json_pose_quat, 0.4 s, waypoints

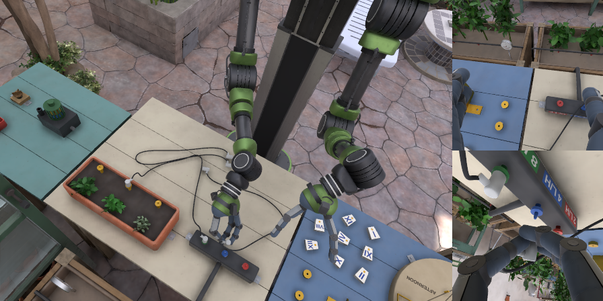R 719 126 121, 54 40 -74, -79 54 -29, 0, tips 0 -6 143, 12 -1 144, -12 16 147. L 676 304 301, 75 19 -63, 13 -98 -14, 126, tips 0 75 145, 12 -74 147, -12 -74 147. Base. Camera 1002 154 1006, -53 -18 -83, -51 85 14
{"right": {"position": [0.719, 0.126, 0.121], "rotation": [0.359, -0.478, 0.801, 0.033], "gripper": 0.000, "thumb": [0.000, -0.006, 0.143], "index": [0.012, -0.001, 0.144], "middle": [-0.012, 0.016, 0.147]}, "left": {"position": [0.676, 0.304, 0.301], "rotation": [0.090, -0.902, -0.032, -0.420], "gripper": 0.126, "thumb": [0.000, 0.075, 0.145], "index": [0.012, -0.074, 0.147], "middle": [-0.012, -0.074, 0.147]}, "base": [0.000, 0.000, 0.000]}

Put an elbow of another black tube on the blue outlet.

{"right": {"position": [0.731, 0.137, 0.112], "rotation": [0.388, -0.447, 0.804, 0.048], "thumb": [0.000, -0.002, 0.142], "index": [0.012, -0.002, 0.144], "middle": [-0.012, 0.009, 0.145]}}
